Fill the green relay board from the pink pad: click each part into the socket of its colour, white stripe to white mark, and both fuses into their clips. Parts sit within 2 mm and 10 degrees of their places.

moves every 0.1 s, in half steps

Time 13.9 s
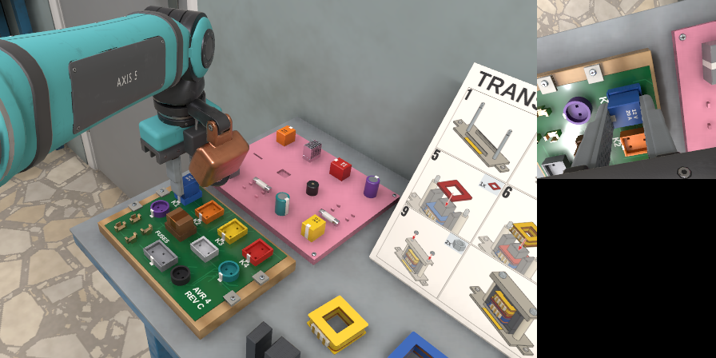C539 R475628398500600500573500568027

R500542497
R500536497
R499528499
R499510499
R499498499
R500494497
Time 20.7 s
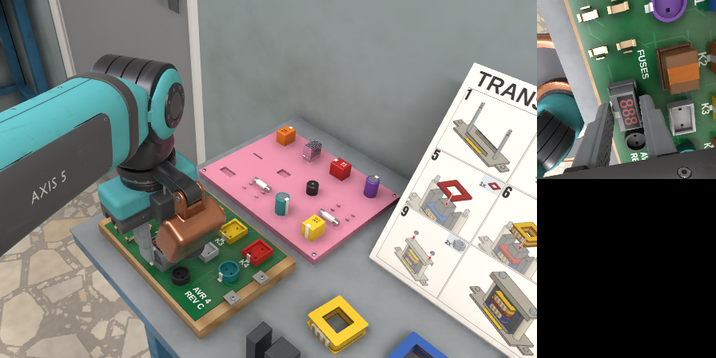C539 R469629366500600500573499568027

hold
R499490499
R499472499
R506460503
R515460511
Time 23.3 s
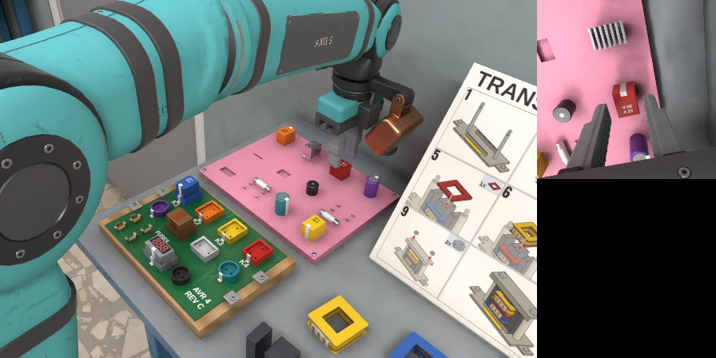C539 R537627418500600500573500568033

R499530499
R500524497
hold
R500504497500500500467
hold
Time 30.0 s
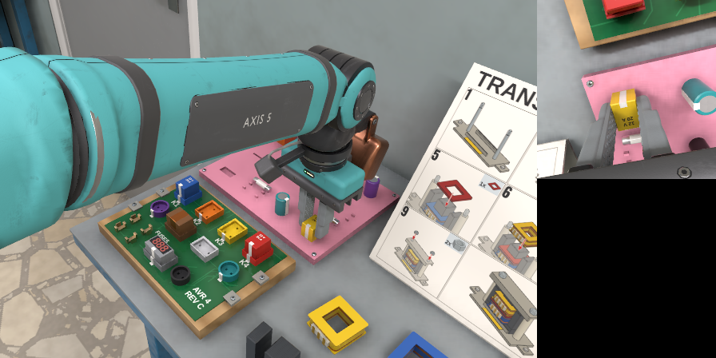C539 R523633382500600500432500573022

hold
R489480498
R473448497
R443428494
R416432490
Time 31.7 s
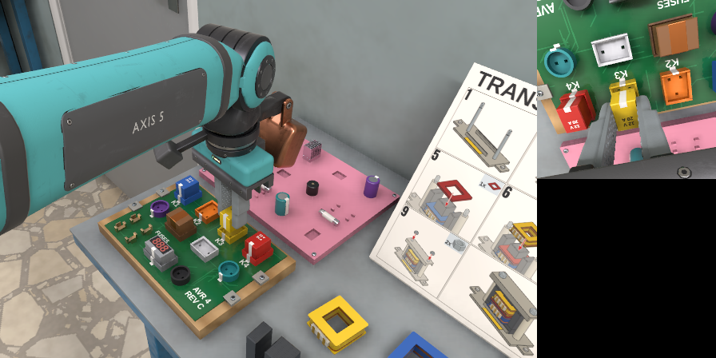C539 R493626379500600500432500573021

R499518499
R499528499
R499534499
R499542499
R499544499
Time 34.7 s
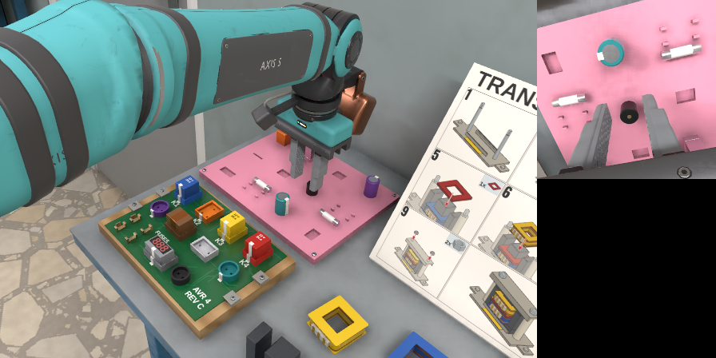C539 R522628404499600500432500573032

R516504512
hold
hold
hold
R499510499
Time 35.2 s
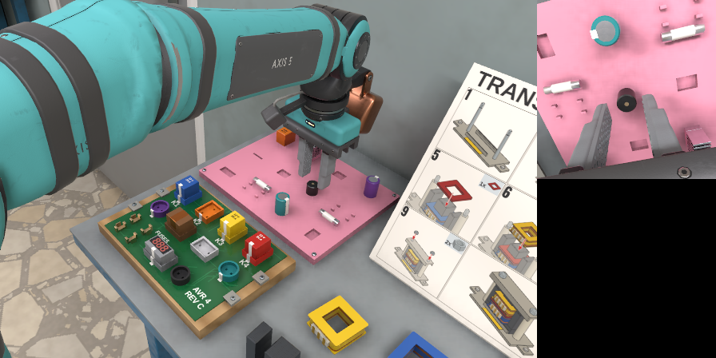C539 R524629406500600500432500573032

R499520499
R499522499
R499516499
R499508499
R499502499500500500468
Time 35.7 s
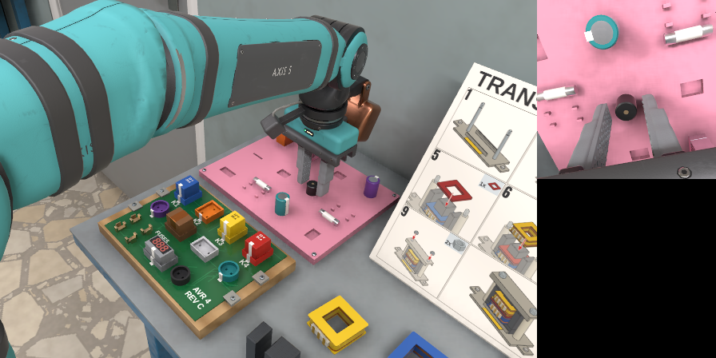C539 R524633406500600500432500573032

hold
R500498497
hold
R498492496
R488464486
R474434473
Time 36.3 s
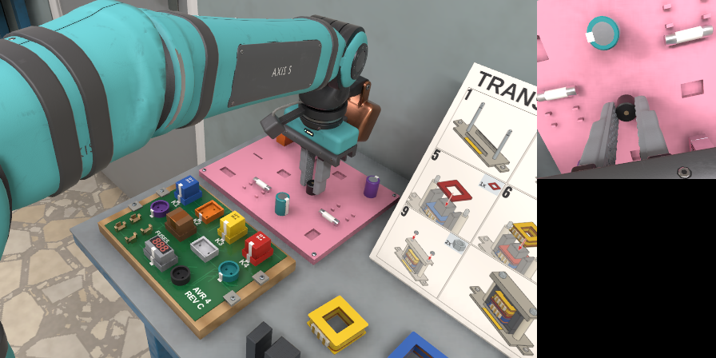C539 R524632405500600500432500573018

R449424447
R425438425
R405464403
R394482390
R388494385
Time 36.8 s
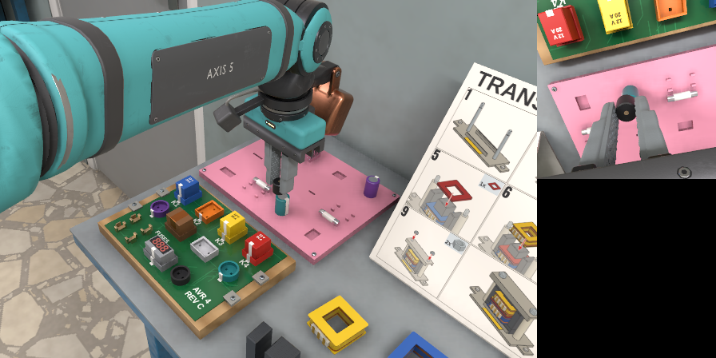C539 R510620391500600500432500573018

R388498385
R390502386
R393506389
R406514404
R427524423
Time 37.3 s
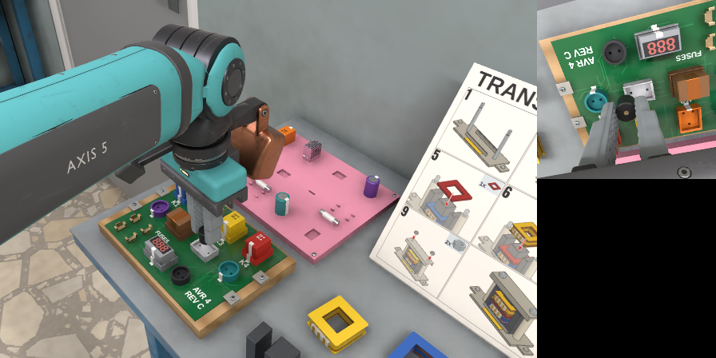C539 R483621364500600500432500573018

R454526452
R475524474
hold
hold
hold
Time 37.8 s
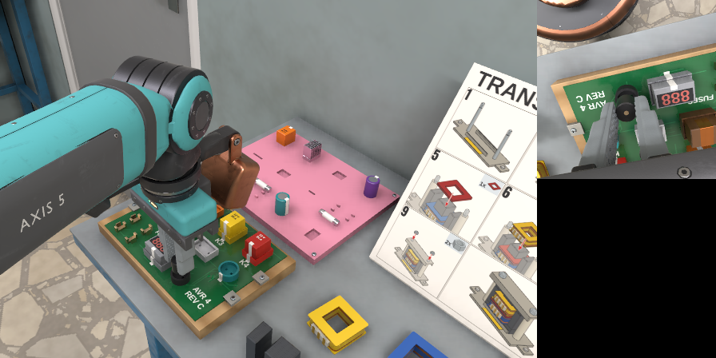C539 R477626358500600500432500573018

R499506501
R497514500
R497526500
R499532499
R500532500
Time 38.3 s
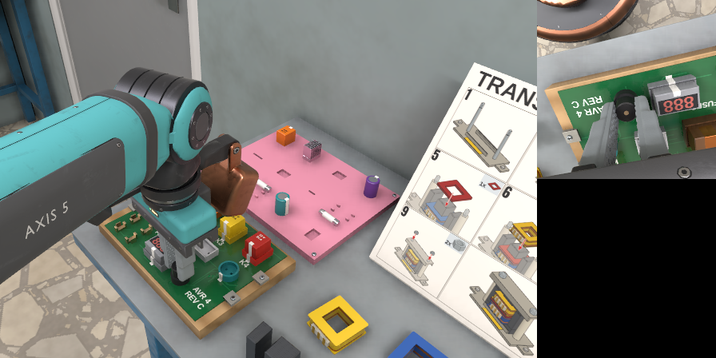C539 R477629358500600500432500573018

R499530499
R499532499
R499528499
R499512499
R499496499
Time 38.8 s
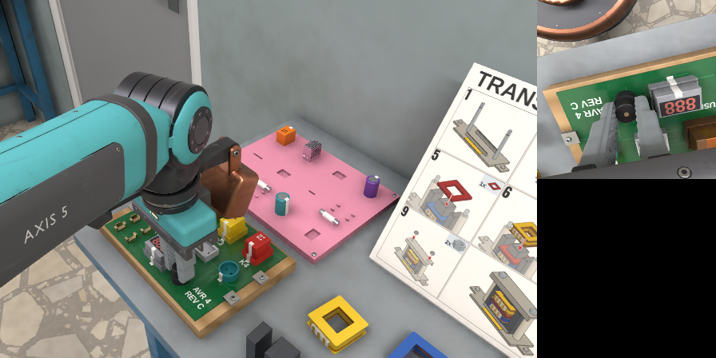C539 R477630358500600500432500573018

R499492499
hold
hold
R499492499500500500510
R499492499500500500508
hold
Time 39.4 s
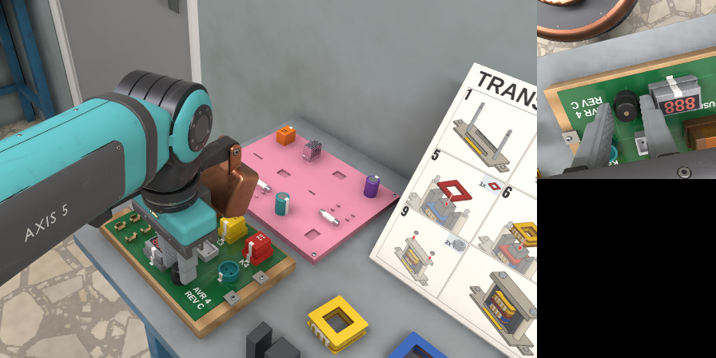C539 R477629358500600500432500573026

hold
R500496500
R500480500
R500464500
R509458505500494500500
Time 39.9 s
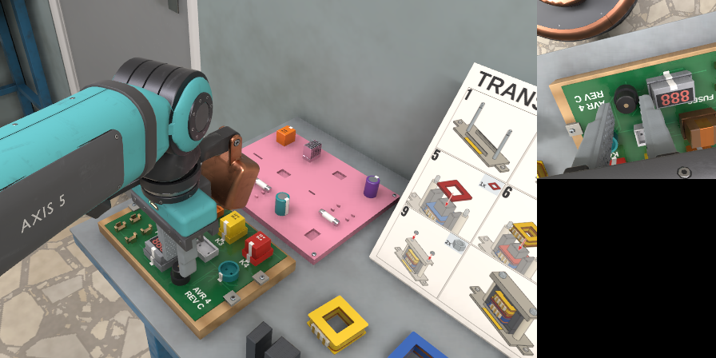C539 R477625358500600500432500573026

R522466515500488500500
R550480534500474500500
R574492551500464500500
R602498569499454499500
R621500582499450498500
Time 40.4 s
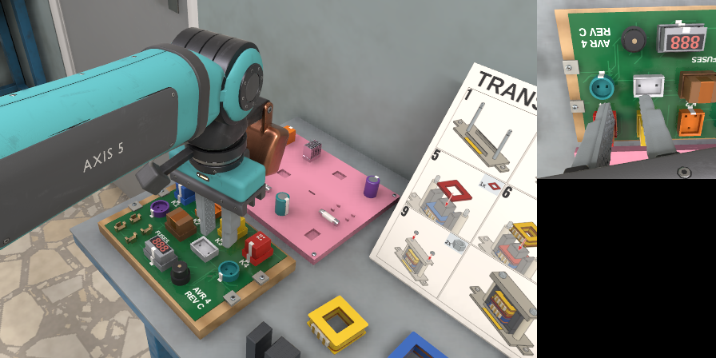C539 R492622368500600500416500554026

R634500589499448498500
R637500591500448500507
R637498591502448499500
R636498591501448497500
R635500589501448498500
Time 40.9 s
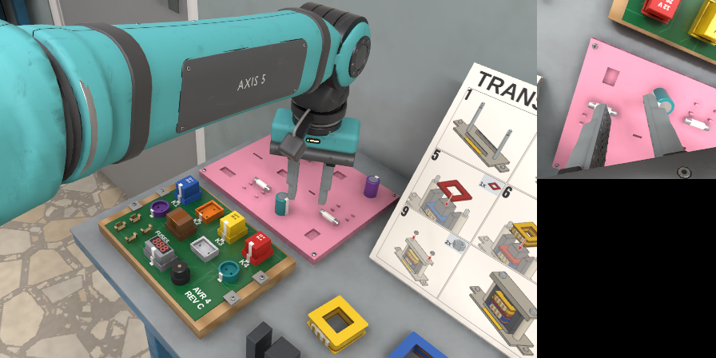C539 R520622387499600500402499520033

R632502587500448498500
R619510580500450498500
R601514568500454498500
R572516549502464498500
R547512529502476498500
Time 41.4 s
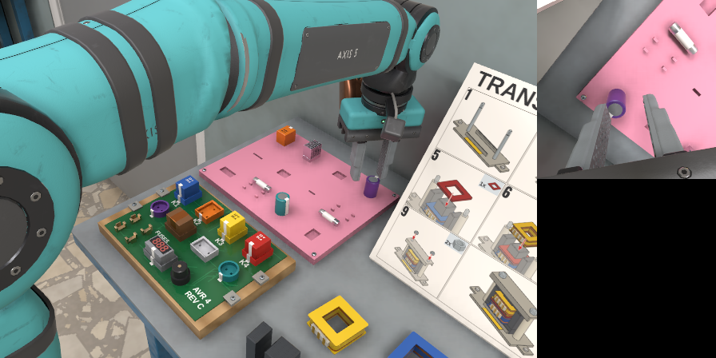C539 R545625404500600499401499483033

R522506514
R507502504500496500500
hold
hold
hold
R498516500
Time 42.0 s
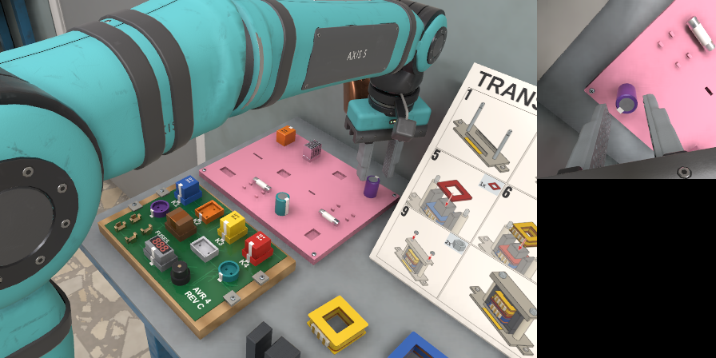C539 R548626406500600500402500478033

R498534500
R498540500
R498530498
R498514498
R498506498500500500467
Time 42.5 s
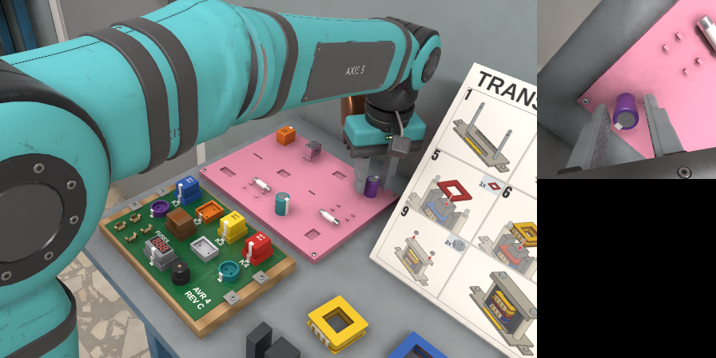C539 R548632406500600500402500478033

hold
hold
hold
R498492500
R492460498500510500500
R480426496500524500500
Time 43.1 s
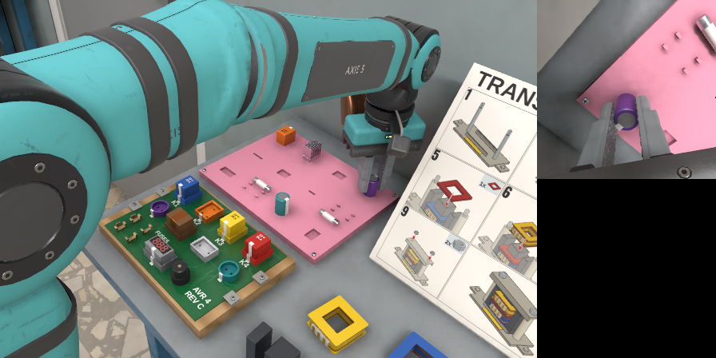C539 R548632406500600500402499479020

R461414490500550498500
R443428487500574500500
R423458484500596500500
R407480480502608502500
R393494477502612500500
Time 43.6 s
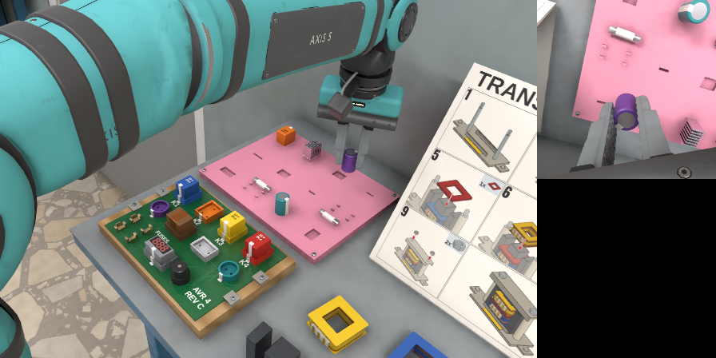C539 R537618404500600500404500528020

R387498476500614500500
R385498477501612502500
R385500477500612503500
R386498477500610503500
R388498476499610502500
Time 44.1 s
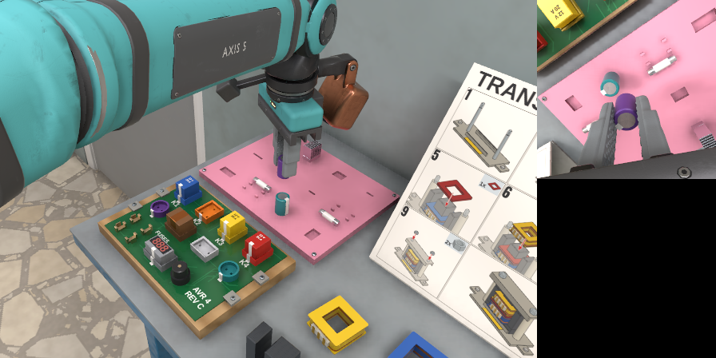C539 R509618398500600500469500595020

R389498478499610502500
R390498477500608502500
R391496476502606502500
R394498478500606502500
R396500479501608502500
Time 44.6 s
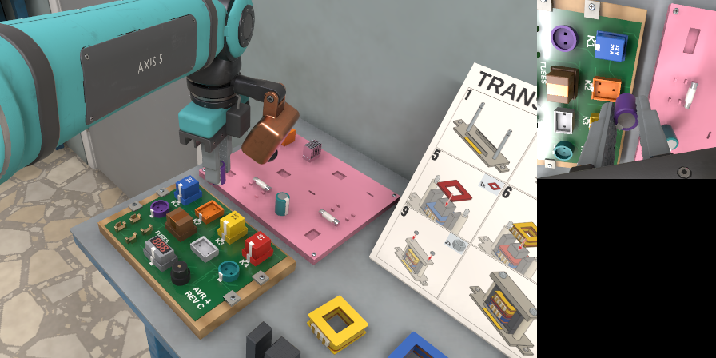C539 R485618393501600500550500587020

R404510481499608503500
R415524482500602503500
R431534485500590503500
R451534488499566502500
R468526493499542502500
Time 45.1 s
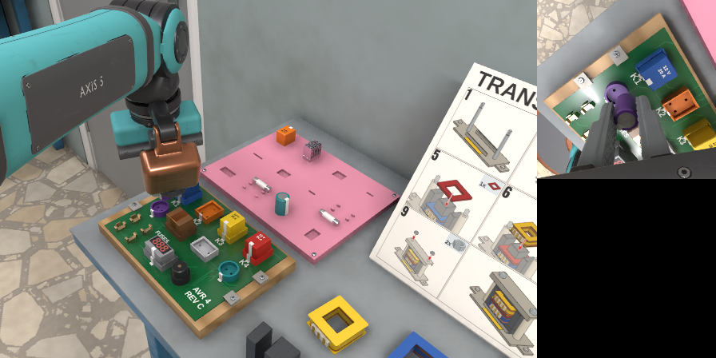C539 R467623390500600500595500531020

R484514497500520500500
hold
hold
hold
R500504498
R500514498
